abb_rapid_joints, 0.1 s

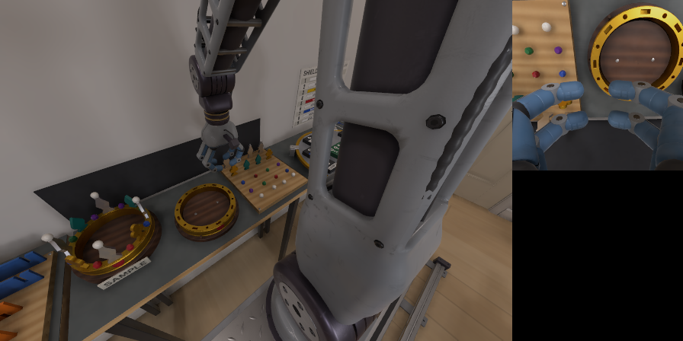R joints 5 2 126 1 48 -96, 694 -32 154, 6 1 -100, 0 100 1, 24, tips 18 -21 131, 18 19 131, -18 19 131, -18 -19 131. Torso joints 344. Camera 301 139 487, 60 -46 -65, -61 -79 0
MoveAbsJ [5.2,2.4,126.3,0.9,47.8,-96.0], vmax, fine, tool0;
g_MoveTo 23.6;
Set_thumb [18.4,-20.8,130.8];
Set_index [18.4,18.9,130.7];
Set_middle [-18.4,18.9,130.7];
Set_ring [-18.4,-18.8,130.7];
Set_torso [344.2];

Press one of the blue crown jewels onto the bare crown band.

MoveAbsJ [7.3,4.5,126.4,0.4,44.8,-97.8], vmax, fine, tool0;
g_MoveTo 18.6;
Set_thumb [18.4,-18.8,128.8];
Set_index [18.4,12.9,127.7];
Set_middle [-18.4,12.9,127.7];
Set_ring [-18.4,-12.8,127.7];
